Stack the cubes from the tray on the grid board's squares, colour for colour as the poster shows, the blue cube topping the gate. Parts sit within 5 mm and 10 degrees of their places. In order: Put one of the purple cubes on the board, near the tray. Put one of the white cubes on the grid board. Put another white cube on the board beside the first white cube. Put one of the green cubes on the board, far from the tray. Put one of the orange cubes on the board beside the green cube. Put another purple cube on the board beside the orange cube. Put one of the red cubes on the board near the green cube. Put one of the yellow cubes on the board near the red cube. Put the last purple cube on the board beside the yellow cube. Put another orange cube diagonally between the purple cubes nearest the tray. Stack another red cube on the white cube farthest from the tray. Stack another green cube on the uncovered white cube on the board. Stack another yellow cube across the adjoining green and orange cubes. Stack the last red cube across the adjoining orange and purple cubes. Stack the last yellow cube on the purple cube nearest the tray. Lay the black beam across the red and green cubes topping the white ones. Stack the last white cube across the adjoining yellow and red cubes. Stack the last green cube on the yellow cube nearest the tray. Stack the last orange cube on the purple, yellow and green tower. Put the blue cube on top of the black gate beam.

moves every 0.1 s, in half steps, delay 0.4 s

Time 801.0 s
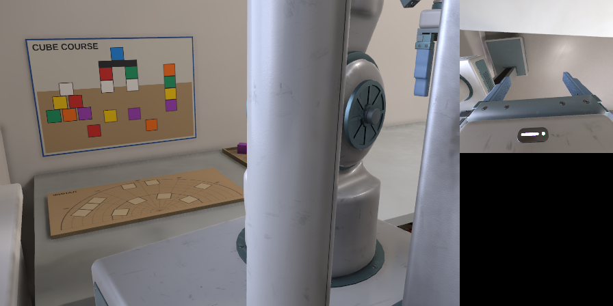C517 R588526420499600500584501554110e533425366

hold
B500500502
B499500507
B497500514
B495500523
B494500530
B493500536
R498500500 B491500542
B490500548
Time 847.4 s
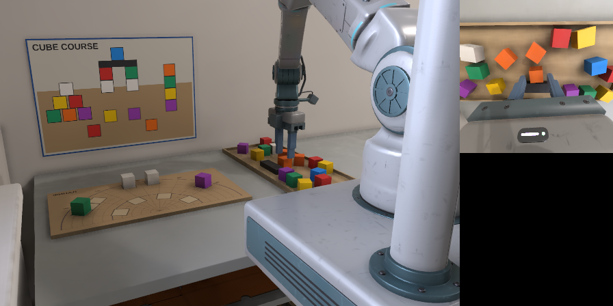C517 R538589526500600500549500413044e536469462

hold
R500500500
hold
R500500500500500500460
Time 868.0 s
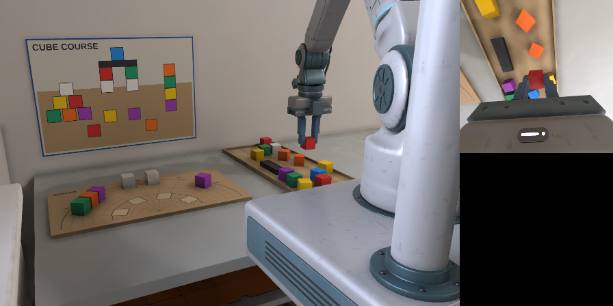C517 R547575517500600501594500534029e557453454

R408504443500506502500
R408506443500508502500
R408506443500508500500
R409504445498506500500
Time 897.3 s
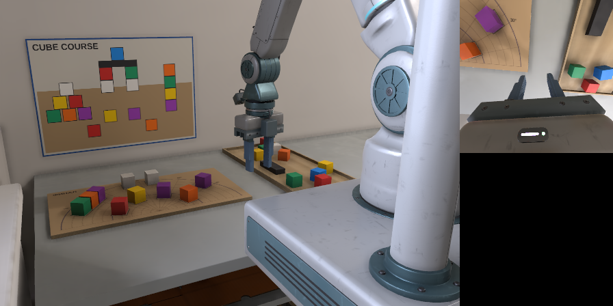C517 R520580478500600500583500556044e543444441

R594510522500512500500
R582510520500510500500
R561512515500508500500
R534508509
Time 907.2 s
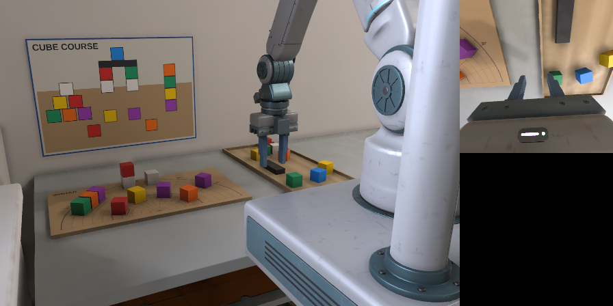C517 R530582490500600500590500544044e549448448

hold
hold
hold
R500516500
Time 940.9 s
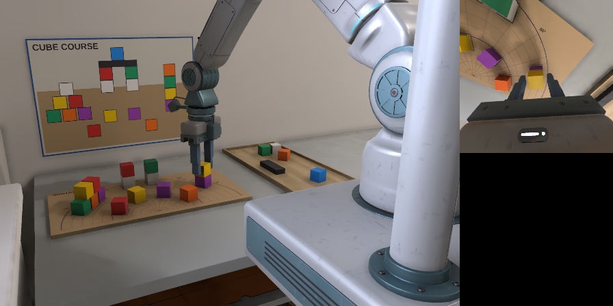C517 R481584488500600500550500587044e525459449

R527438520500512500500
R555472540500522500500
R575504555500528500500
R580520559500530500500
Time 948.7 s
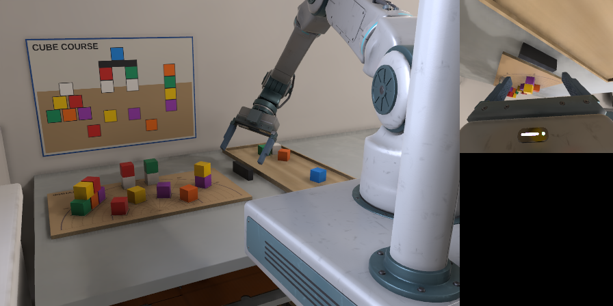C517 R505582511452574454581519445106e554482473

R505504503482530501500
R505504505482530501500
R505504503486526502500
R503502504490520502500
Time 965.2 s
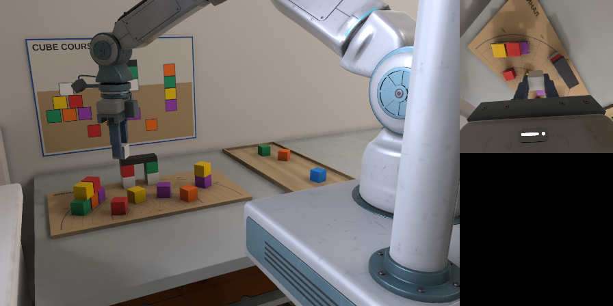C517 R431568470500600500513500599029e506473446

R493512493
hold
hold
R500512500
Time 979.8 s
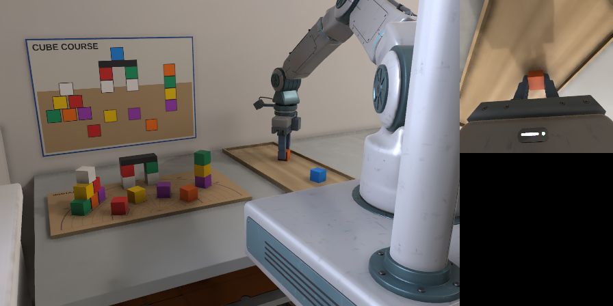C517 R539593544500600500542500591029e569488475

R441464442
R433460435500504500500
R431460432
R429458432498504500500
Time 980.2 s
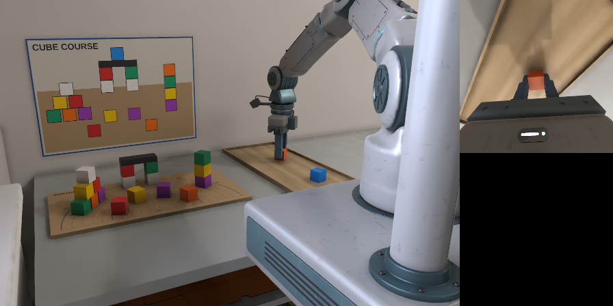C517 R534590539500600500543500590029e566482473

R429458430
R431458430500502500500e471454468
R431460432500504500500
R429460432
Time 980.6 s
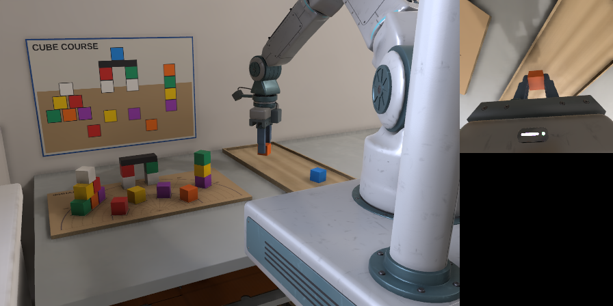C517 R519581525500600500545500589029e559469467

R429458430498502500500
R429458430498504502500
R431460432
R433468433500502500500
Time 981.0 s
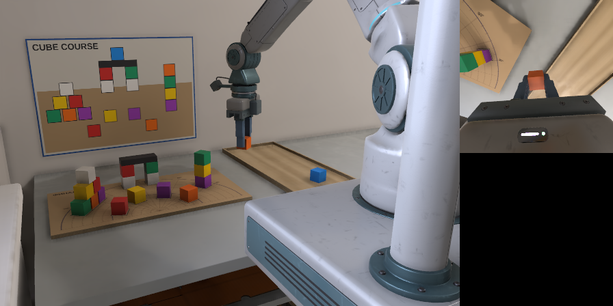C517 R504573510500600500547499588029e552460459

R436476439500502500500
R453494455500502500500
R471512470
R486514486
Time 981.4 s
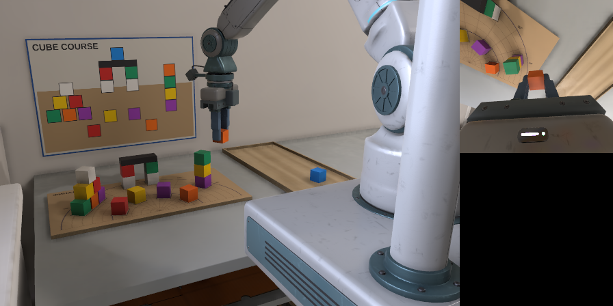C517 R489564495500600500549500587029e544453451

hold
hold
hold
hold
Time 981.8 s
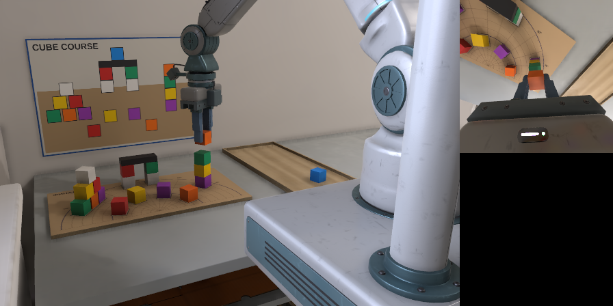C517 R481565488500600500550500587029e539452449

R502514500
R502526500
R500526502
R500514502500502500500
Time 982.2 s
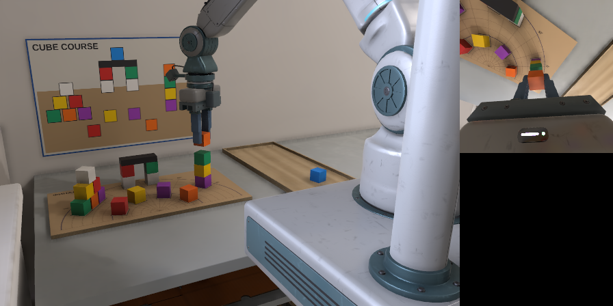C517 R481565488500600500550500587029e539452449

R500506500
hold
hold
R500502500500500500515
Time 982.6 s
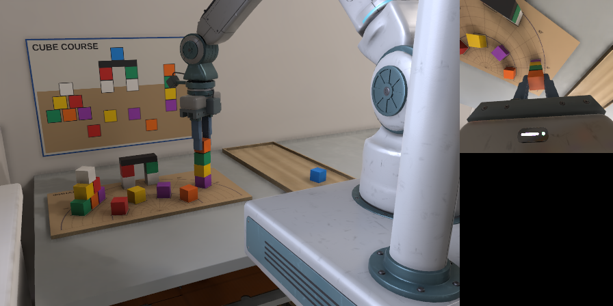C517 R481570488500600500550500587029e538454451

hold
hold
hold
R500486500
R500466500
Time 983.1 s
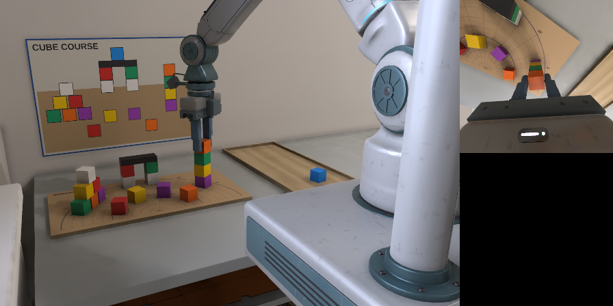C517 R481570488500600500550500586044e538454451

R512450500
R533444503500504500500e537468480
R558462509500510500500
R585496513500512500500
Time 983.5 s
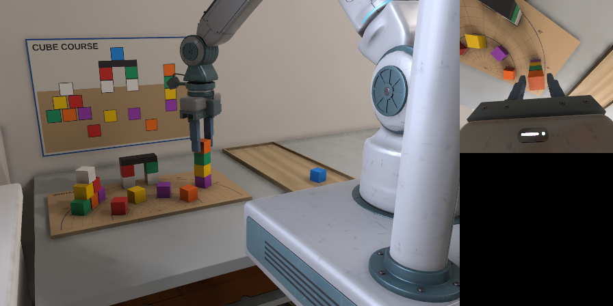C517 R481568488500600500550500586044e538453450

R599524515500512500500
R603536514500514500500
R603538514500514500500
R603538514498514500500
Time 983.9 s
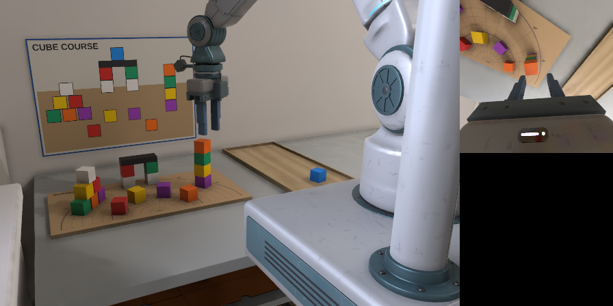C517 R490559490500600500554500584044e547447446

R601538515498514500500
R601540515500514498500
R601538515500514498500
R603538514500514500500e551514514
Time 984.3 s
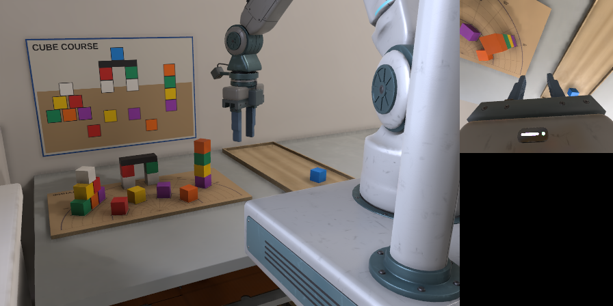C517 R512567492500600500562500578044e557446447

R601538515502512500500e553516514
R595536514500512500500
R578532510500512500500
R558526509500508500500
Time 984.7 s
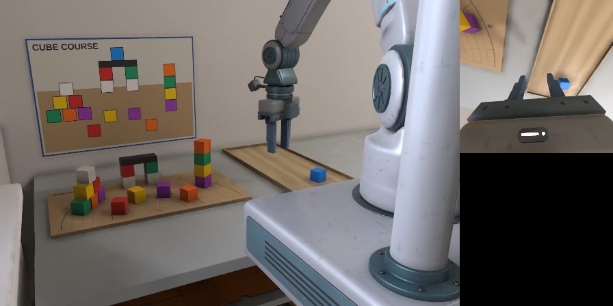C517 R534575495500600499570500571044e566448449

R535518505500504498500
R514508502
R502502500
hold
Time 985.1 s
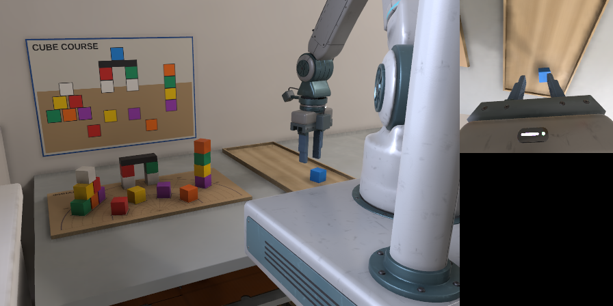C517 R553582498499600500576501565044e575452452

hold
R500516500
R498532500
R498536500
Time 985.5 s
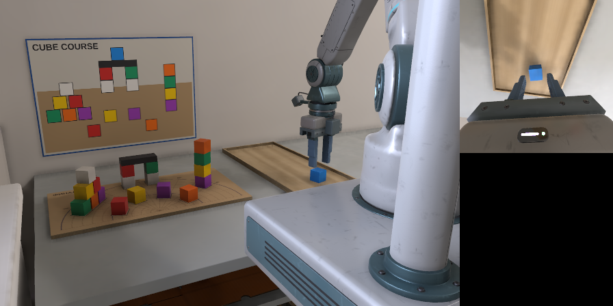C517 R556584498500600500577500564044e576452453

R498530500
R500524500
R500516500
R500508500
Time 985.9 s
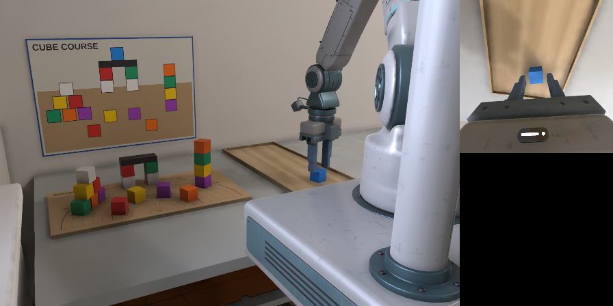C517 R555589498500600499577500564044e574455456

hold
hold
R500500500500500500460
R500500500500500500460
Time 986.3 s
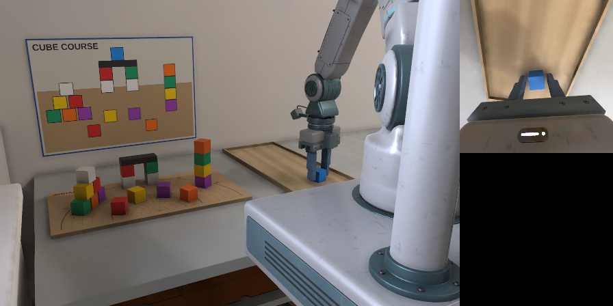C517 R555593498500600500577500564044e574458458

R500500500500500500471
hold
R500496500
R500478500
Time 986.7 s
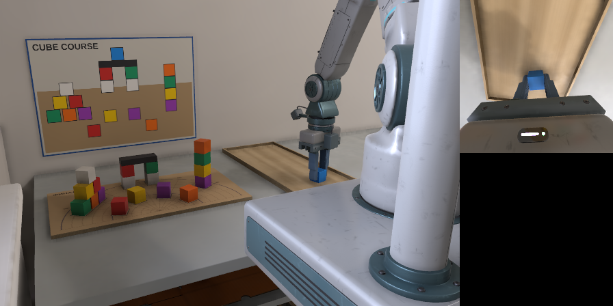C517 R555593498500600500577500564029e574458458

R500456500
R500430500
R500412500
R500400498
R495400497
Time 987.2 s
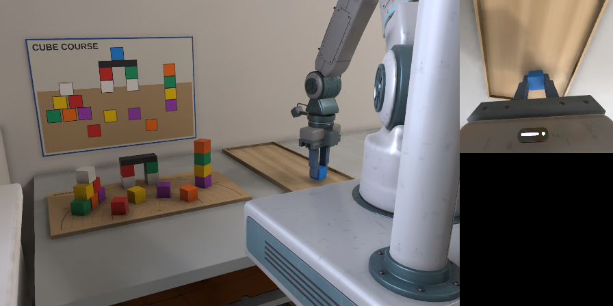C517 R555588498500600500577500564029e574455455

R475410498500502500500
R449428498500504500500
R420456496500504500500
R402480495500506502500
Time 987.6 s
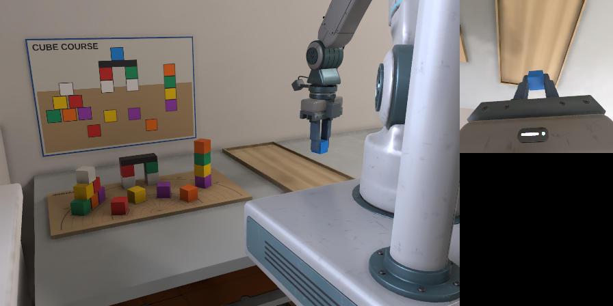C517 R555568498500600500577500564029e576444443

R396494496500506502500e460506514
R396498496500506500500e458512519
R396500494500506500500
R394500492500506502500
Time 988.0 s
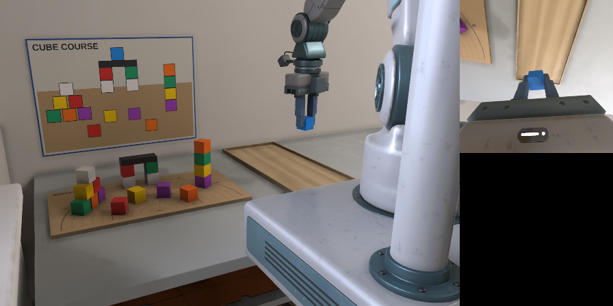C517 R540558498500600500579500561029e569440438

R394498494500506502500
R396498494500506500500
R394498494500506500500
R394500494500506502500
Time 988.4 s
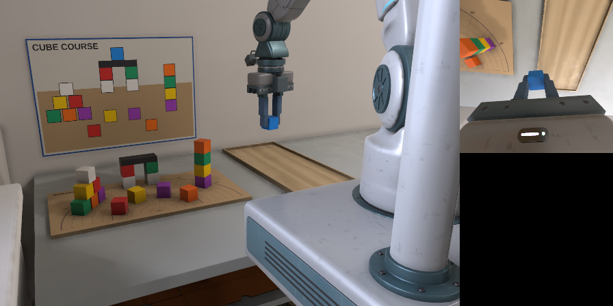C517 R517557496500600500582500558029e559442442

R396500494500506502500
R396498494500506500500
R394498494500506500500
R396498494500508502500
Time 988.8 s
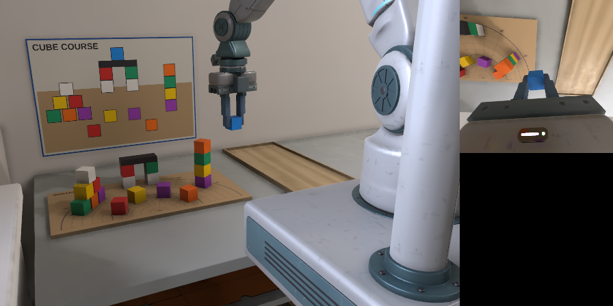C517 R495557495500600500584500554029e546447445

R396500494500508502500
R396500494500506502500e437544510
R394504494502504500500e435552510
R398510495502506500500e432556506
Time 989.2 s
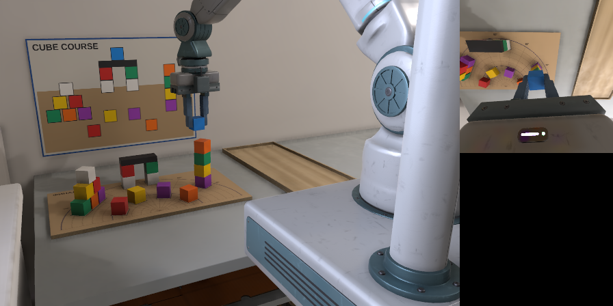C517 R472557494500600500587500549029e533453448

R414530495500506502500e436558504
R435550496500506502500e448556504
R465554499
R490544502
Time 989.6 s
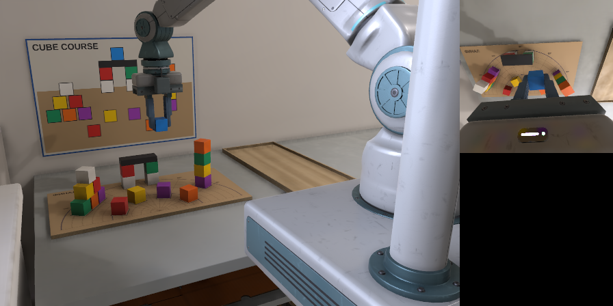C517 R450558493501600500589499545029e518464450

R500524500500502502500
R502508500
hold
hold
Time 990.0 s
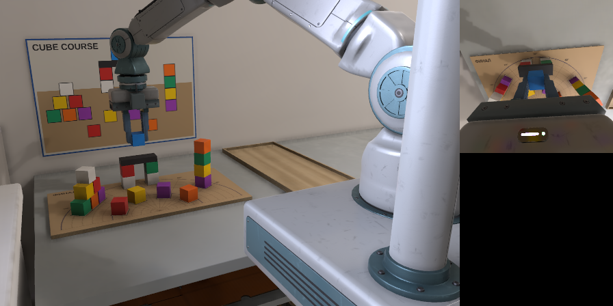C517 R441568493500600500590500543029e510474451

R500514500
R500526498
R498526498
R500514500
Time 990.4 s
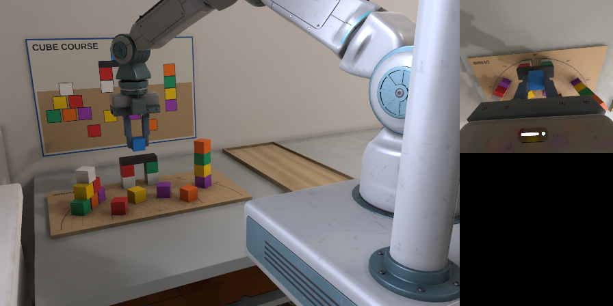C517 R441569493500600500591500542029e510474451

R500506500
hold
hold
R502502500500500500519
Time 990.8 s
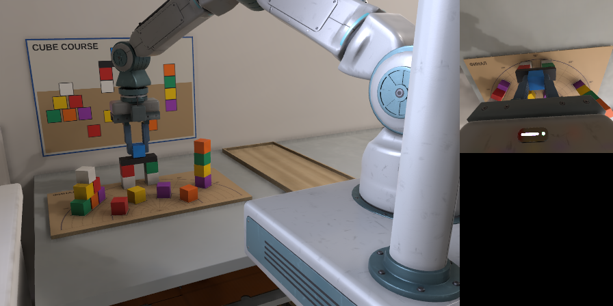C517 R441574493500600500591500542029e509476451

hold
R500502502
hold
R500490500
R500470500
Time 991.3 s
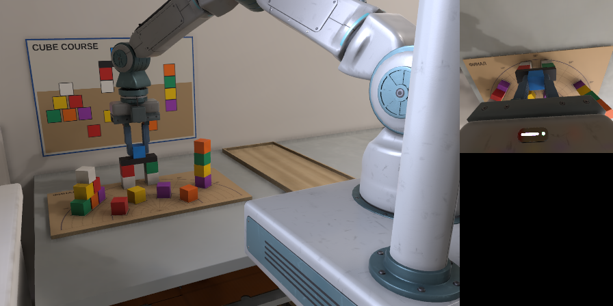C517 R441574492500600500591500542048e509476452

R505448495
R513432490
R527430476
R546442458
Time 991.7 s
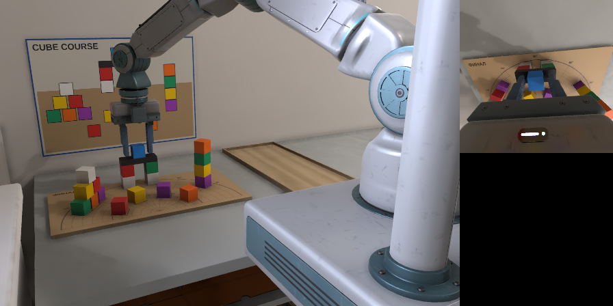C517 R441573493500600500591500542048e509475451

R562456446
R570466441
R570474441
R566478443e553444464
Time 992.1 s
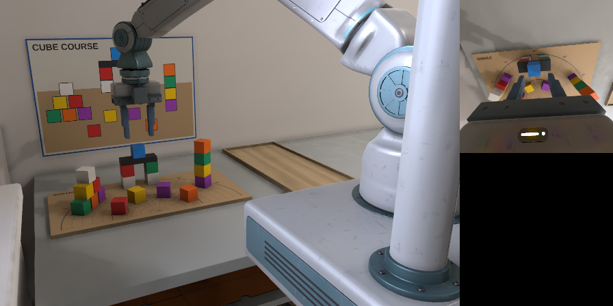C517 R445559489499600500591500542048e516463446

R557482451e544456469
R543488465e531468475
R525496478e516482485
R511500490
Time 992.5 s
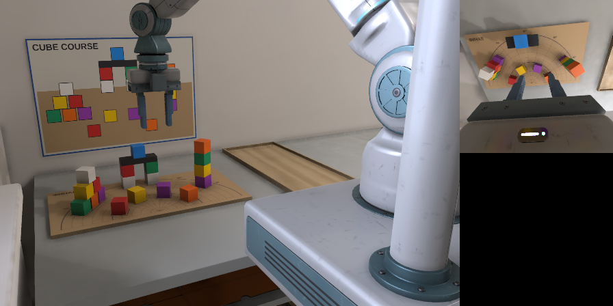C517 R459552476499600501591500542048e528448438

R504500497500500498500
hold
hold
hold
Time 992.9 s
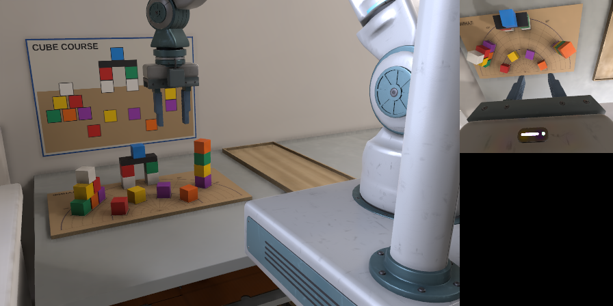C517 R467550469499600500591500542048e532443434

hold
hold
hold
hold
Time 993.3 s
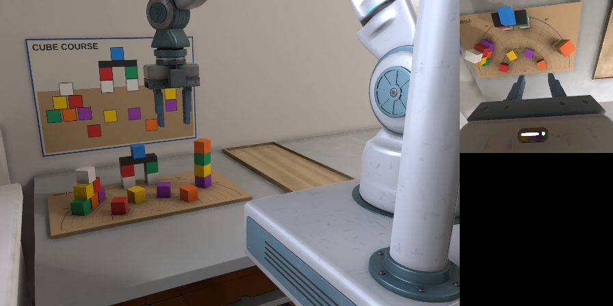C517 R467550469500600500591500542048e532443434

hold
hold
hold
hold
